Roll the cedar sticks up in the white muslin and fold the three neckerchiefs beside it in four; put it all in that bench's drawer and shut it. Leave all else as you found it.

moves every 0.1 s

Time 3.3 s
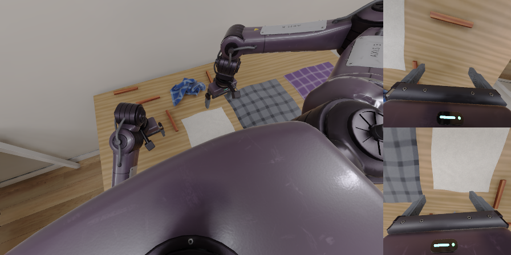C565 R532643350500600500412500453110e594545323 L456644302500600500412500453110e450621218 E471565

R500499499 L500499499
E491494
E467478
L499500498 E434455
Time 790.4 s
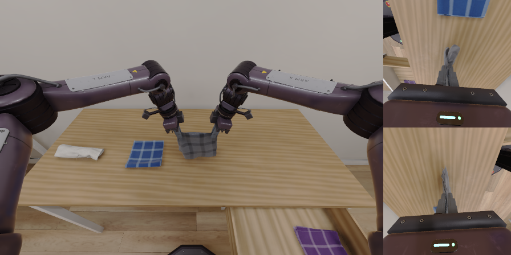C545 R524620357475597500500500400004e587540299 L488620357524597499500501600005e421540303 E500545

R500518507 L499519507
R500527479 L499527480
R500529466 L499529467501500500500
R500529465 L499530465
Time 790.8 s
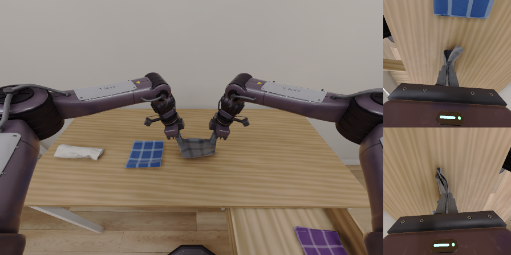C545 R524631353476597501499500400004e590546298 L488631353524597500500500600005e418545303 E500545

R501531466 L499532466
R501532467e512514494 L499532467e488514496
R500532467 L499532467
R500531467 L500531467
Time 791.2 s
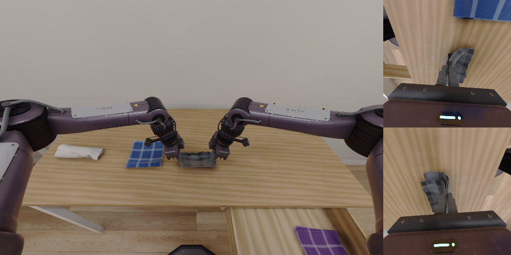C545 R523645339476597500499500400004e596552295 L488645339524597500501500600005e412552301 E500545

R501531466 L500531466
R501530466 L499530466
R501526468 L499526469
R501521472 L500521472
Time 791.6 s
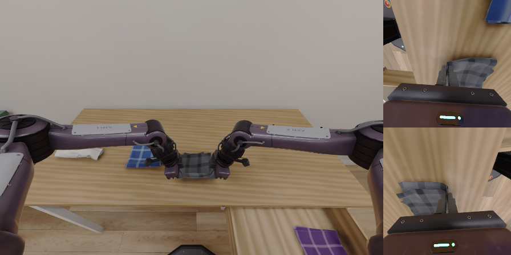C545 R524658325475597500499500400004e600560293 L488658326524597500500500600005e408560299 E500545

R500514479 L499514478
R500508485e500501500 L499508485
R501504491e499498501 L499504492
Re498501501
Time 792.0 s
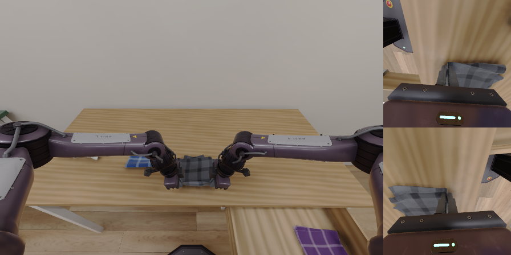C545 R523662319475597501499501400004e601561292 L488663319524597500500500600005e407563298 E500545

hold
L500499499
R501500498500500499526 L500499498501500500525
R500499496 L499498496
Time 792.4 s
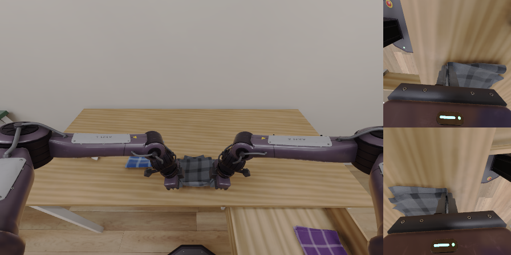C545 R523663319476597501499501400004e601562292 L488663319524597500500500600005e407563298 E500545

R500499494 L499498494
R501499495
hold
hold
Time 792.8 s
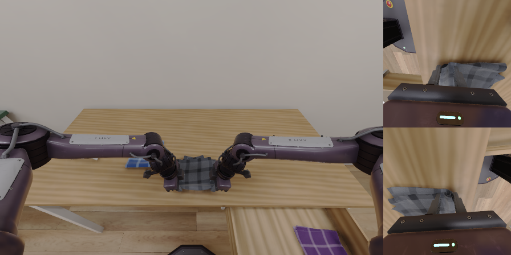C545 R524662317476597501499501400030e602562291 L488663317524597500500499600030e406563298 E500545

R499498499 L500498499
R500493498 L499493498500500501500
R501486498 L498486498
R504476500501498500500 L497477499499498503500e502486503
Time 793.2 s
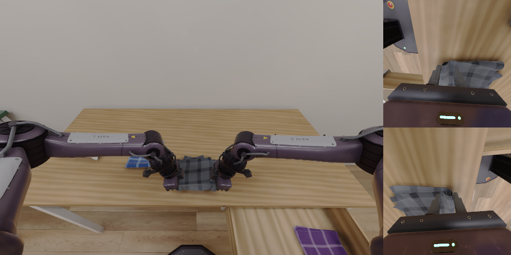C545 R524660317476597501499500400030e603560291 L487659317523597500500499600030e406561298 E500545

R508470502502495499500 L496472501499494504500e504482504
R512475508504490498500 L496478507499489504500
R514484513506487498500 L495488511497485503500
R514489516507486497500 L495494514497483503500
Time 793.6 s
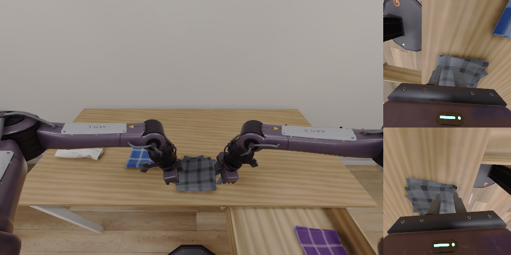C545 R529649321478597504513507401030e606554288 L485651321518598501485502599030e407556299 E500545

R514489517508485497500 L495495515498482504500
R514489516508485497500 L495495513498483504500
R514489515508485497500 L496494513498483503500
R514488516508486497500 L496494513498483503500
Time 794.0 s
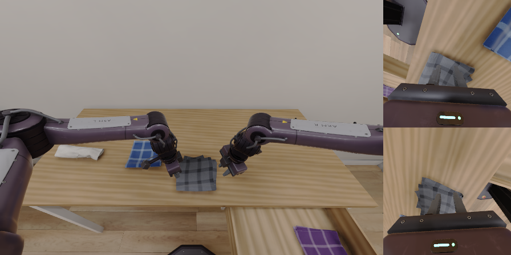C545 R535645327481598509533516407030e608550286 L484649326513599501462504592030e410556300 E500545

R514489516507486497500 L495495513497483503500
R512491516506485496500e499491500 L496496513498483503500
R509492516506486496500e497491502 L498497512498483503500e512497505
R506494515506487496500 L498498511499482502500
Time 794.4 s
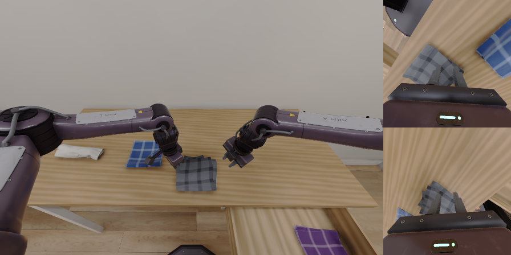C545 R541640336483597516556523421030e609546285 L482647333507600500436505577030e414555302 E500545

R505496514505486496500 L499500510499482502500e511498505
R503497515504486495500e491496508 L500501509499483502500e513496505
R501498515504487495500e489494510 L500501509500483501500e510496505
R501498515504487495500 L500502509500482501500e511494505
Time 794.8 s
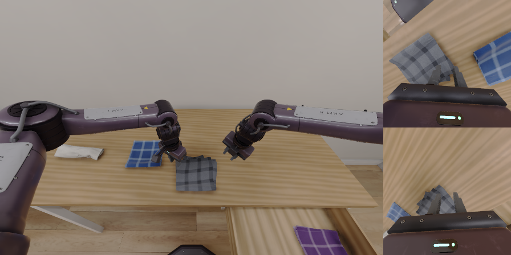C545 R542639343486597519573523436030e607544287 L482647338505600501417504556030e417554304 E500545

R501499514504487495500 L500503508500482501500e512496505
R501498515504487496500 L501501508500483501500e511500505
R501498514504487496500 L501502509499483501500e512503505
R501498514503487495500 L501502508499483502500e513507504
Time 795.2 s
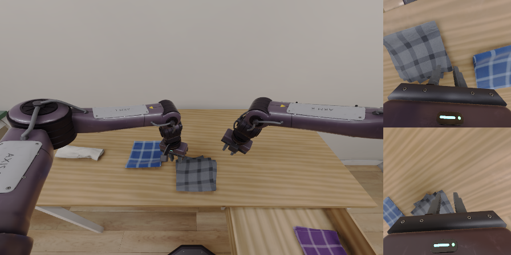C545 R543640350489597522586521454030e603543289 L483649342503600500405503531030e422553305 E500545

R501497515504487495500 L500501509500483502500e512506504
R501498514504488495500 L500502508500483501500
R501498512503489496500 L500501506500485501500
R500499508502492497500 L501501504500490501500
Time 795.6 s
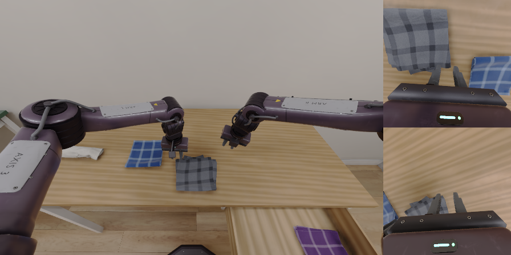C545 R544638356491596525595516472030e600541292 L483649346500600500400500506030e426555306 E500545

R500499505502495498500 L500500503500494500500
L499500501500497500500
hold
hold
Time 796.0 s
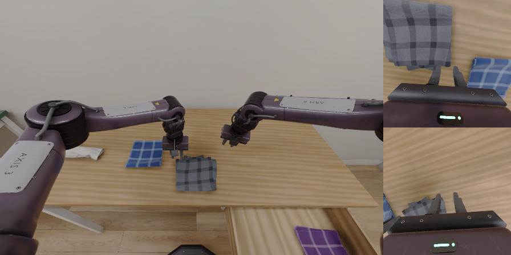C545 R544638358492596526596515477030e599541292 L483649347500600500400500501030e427555306 E500545

L500499498
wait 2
R499499499 L499499499
L498499499
hold
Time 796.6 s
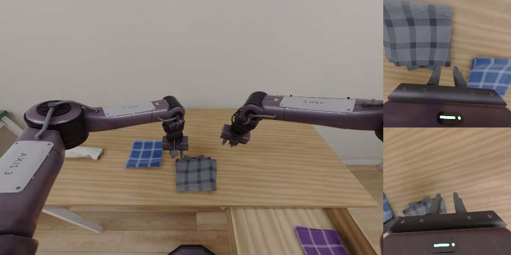C545 R544638358492596526596515477030e599541292 L483649347500600500400500501030e427555306 E500545

hold
hold
R499499499 L500505499500500500503
L500511500500500500509
L500517500
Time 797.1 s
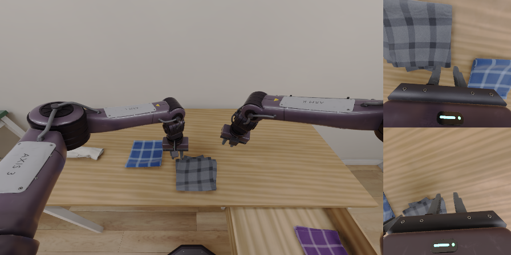C545 R544638358492596526596515477030e599541292 L483651347500600500400500501030e428557307 E500545

L500520499
L500518499
L500515499
L500512499
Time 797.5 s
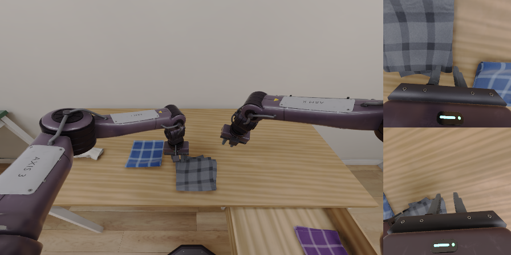C545 R544638358492596526596515477030e599541292 L484660348500600500400500501030e430561306 E500545

L499509498
L499504499
hold
hold
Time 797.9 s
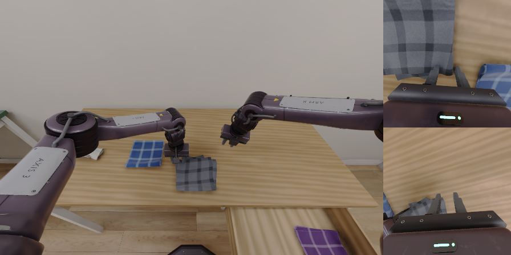C545 R544638358492596526596515477030e599541292 L484663348500600500400500501039e430563306 E500545

hold
hold
hold
L499499499500500500494
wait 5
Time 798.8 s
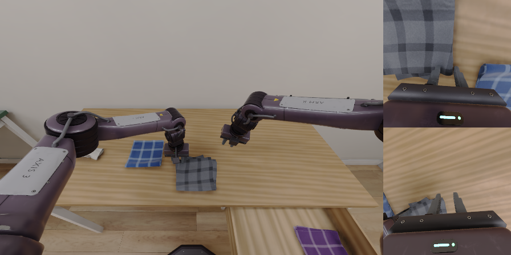C545 R544638358492596526596515477030e599541292 L484663348500600500400500501033e430563306 E500545

L499500498501500500494
hold
hold
L500499499
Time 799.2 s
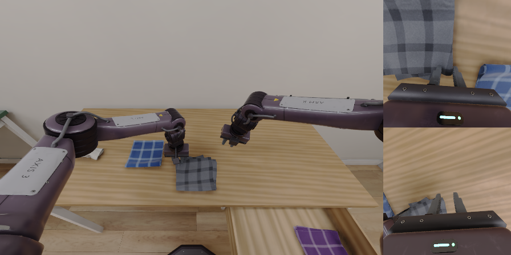C545 R544638358492596526596515477030e599541292 L483663348499600501400499501027e430563306 E500545

L500499499500500500493
hold
hold
hold
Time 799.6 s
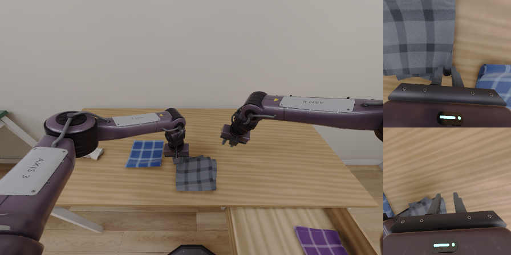C545 R544638358492596526596515477030e599541292 L484663348499600501400499501020e430563306 E500545

L499499498500500499494
hold
hold
hold
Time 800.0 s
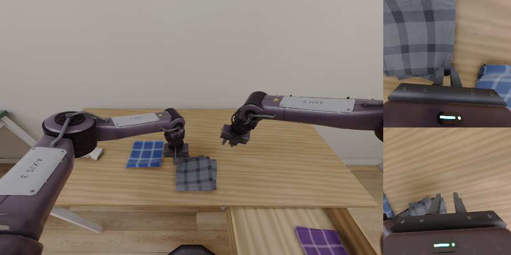C545 R544638358492596526596515477030e599541292 L484663348500600500400500501015e429563306 E500545

L500499499500500500495
hold
hold
hold
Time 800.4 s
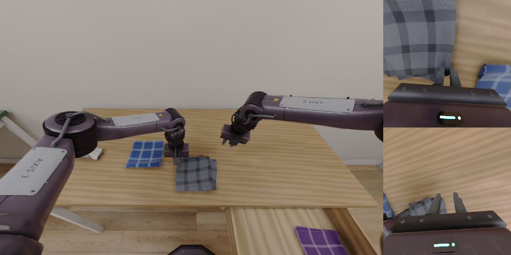C545 R544638358492596526596515477030e599541292 L484663348500600500400500501013e430563306 E500545

L499500499500500500494
L499500499500500500494
L499499498500500500495
L499499499500500500495
L499499499500500500495
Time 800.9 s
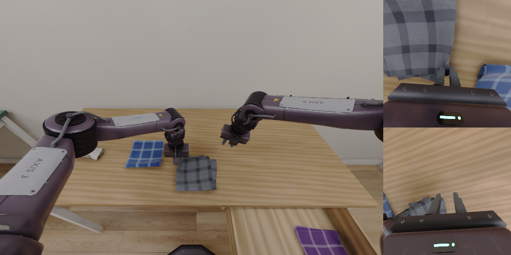C545 R544638358492596526596515477030e599541292 L484663348500600500400500501011e430563306 E500545

hold
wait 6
R499499499499499500500 L499497498500502500500
R498499499498498499500 L500493497500505500500e504493502
R496499499497497498500 L500488495500509500500
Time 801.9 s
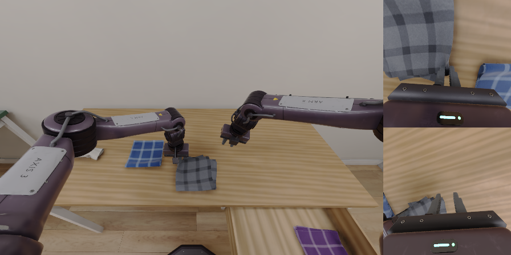C545 R544638358492597524597514478030e598541293 L484662347500600500400500504011e430561306 E500545

R494499499496496497500 L500484494500513500500
R494499500496496497500 L499484492500516500500
R494499500497496497500 L499483492500516500500
R494499499497497497500 L500484490500517500500
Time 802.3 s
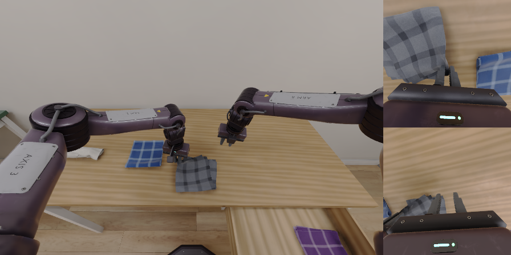C545 R541639358494598518598509483030e593540296 L484655344500600500404500527011e427556306 E500545

R495499499498498498500 L501486489500518500500
R495499499499498499500 L500487489500518500500
R496499500500498498500 L500487489500518500500
R495499500500498498500 L500487489500518500500
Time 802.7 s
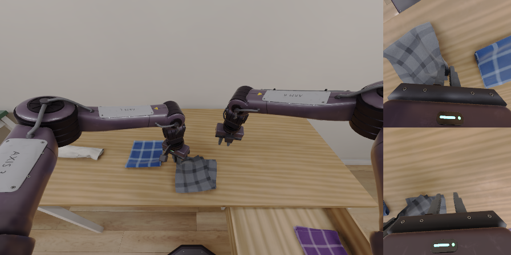C545 R539638359497599516599505486030e589539298 L484649340500600500415500552011e424552306 E500545

R495499499499498498500 L499487488500518500500e499487499
R495499499499498498500 L499487488500518500500
R495499499499498498500 L500487489500518500500
R494500499499498499500 L501488489499518500500
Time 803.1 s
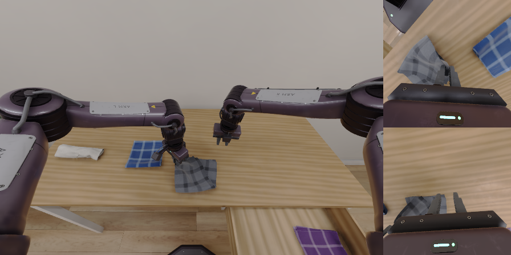C545 R537639359499599514599502489030e586539300 L484644335500600501433500574011e422546305 E500545

R494500499499498499500 L501489488499518500500
R493500499500498499500 L500491488500518500500
R491500499500498499500 L500493488500518500500
R490500499499499500500 L500493488500518500500
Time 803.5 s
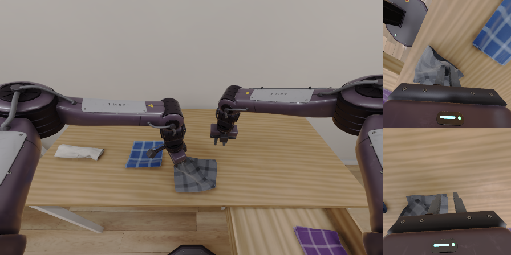C545 R534639359500599513600501492030e582539301 L485640331500600500456500590011e421543304 E500545

R490500499499499500500 L500494488500518500500e501492499
R490500499499498500500 L500494488500518500500e502492499
R489500498499498500500 L500494488500518500500e499492498
R489500498499498500500 L500494487500518500500
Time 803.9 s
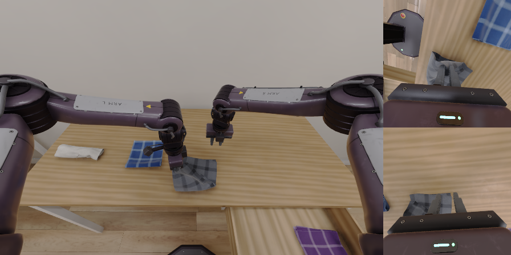C545 R530639359500599511600501495030e578540303 L485637326500600500483500599011e420539303 E500545

R490499499 L500494487500518500500
R490499499499498500500 L500494488500518500500
R491500499 L500494488500518500500
R491500499499499499500 L500494488500518500500
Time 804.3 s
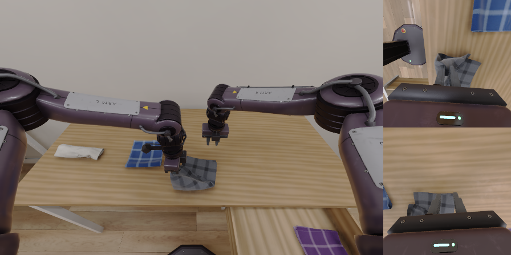C545 R526639359499599510600501497030e575540304 L485635321500600500508500600011e419536302 E500545

R490500498499498499500 L500494488500518500500
R489501498 L500496488500518500500
R488502498 L501498488500518500500
R488503497 L501500488500518500500e503495500
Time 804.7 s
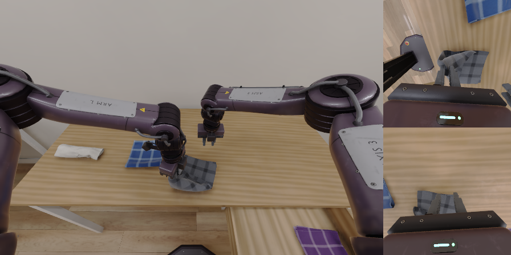C545 R520640359500600509600500499030e570541305 L485633316500600500539500592011e419534301 E500545

R487503496499500500500 L500502488500518500500
R486504496 L500503488500518500500
R486504496 L500504488500517500500
R486504496 L500503488500518500500
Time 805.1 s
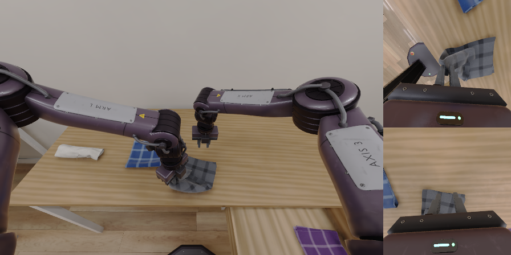C545 R514642358500600508600500499030e565543306 L485635311500600500563500578010e419533301 E500545

R486504496 L500503489500518500500
R486503496499500500500 L500503489500518500500
R487503497 L500503488500518500500
R486504496 L501503488500518500500e505496500
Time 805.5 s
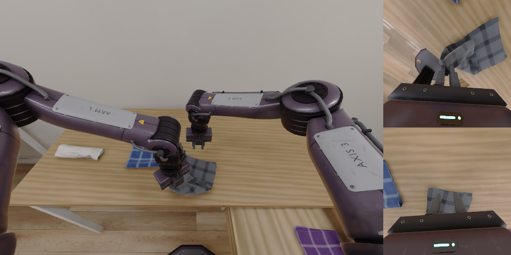C545 R508644357500600507600500499030e559545307 L485637306500600500582500557010e420533301 E500545

R487504496 L501504488500518500500
R487503496e484502500 L500503488500518500500
R487503496500500501500 L500503489500518500500
R486504496 L500503489500518500500
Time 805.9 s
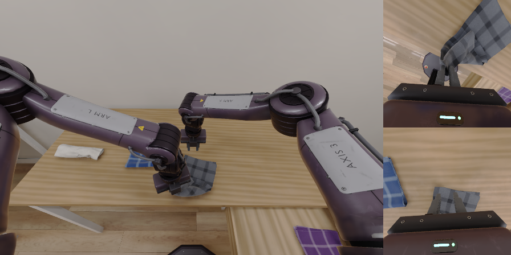C545 R502646356500600507600500499030e554546307 L485638302500600500594500535010e421531301 E500545

R487504496499500500500 L501503488500518500500
R488503497 L501503489500517500500
R489503496 L500503490500515500500
R492502496 L501502492500511500500
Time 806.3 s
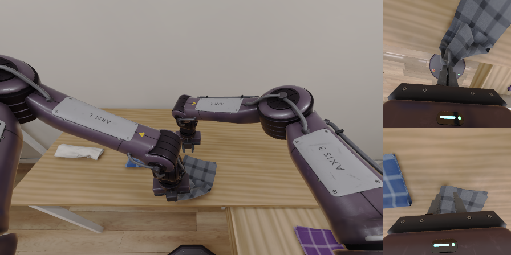C545 R496648355500600506600500499030e549548307 L485640297500600500600500506003e423531302 E500545

R495501498 L501501495500507500500
hold
hold
hold
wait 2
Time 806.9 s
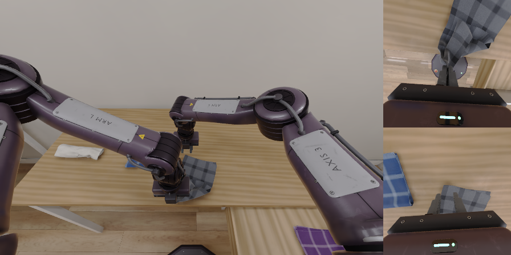C545 R495648355500600506600500499030e547549307 L485640296500600500600500500003e423531302 E500545

R502499498 L501499498
hold
L502500499
hold
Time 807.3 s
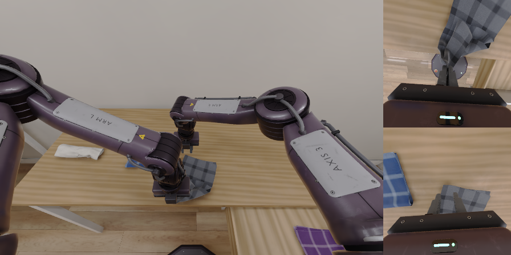C545 R495648354500600506600500499030e548548307 L485640296500600500600500500003e423531302 E500545

hold
R500501499499502500500 L500499499
R500504499499505500500
R499508498499508500500
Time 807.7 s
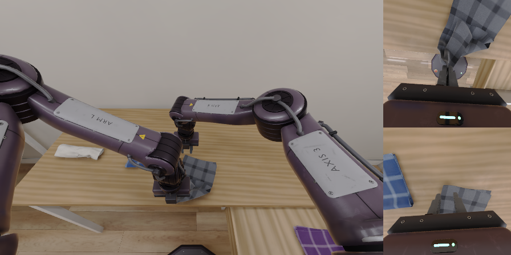C545 R495649355500600505600500497030e547550307 L485640296500600500600500500003e423531302 E500545

R498510498498511500500
R497511498498512501500
R497511498498512501497
R498512498498512500500
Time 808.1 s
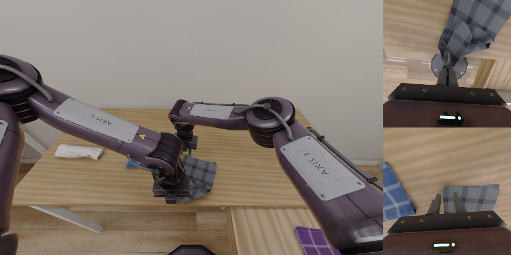C545 R493654354500600501598500478030e544555306 L485640296500600500600500500003e423531302 E500545

R499512498499511500500
R499513498500507500500
R500515499500503500500
R501513499
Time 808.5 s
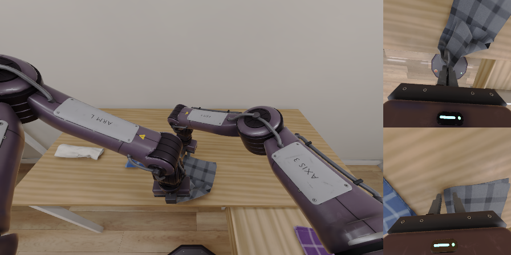C545 R493661354500600500594500467027e540560305 L485640296500600500600500500003e423531302 E500545

R501510498
R501505499
hold
hold
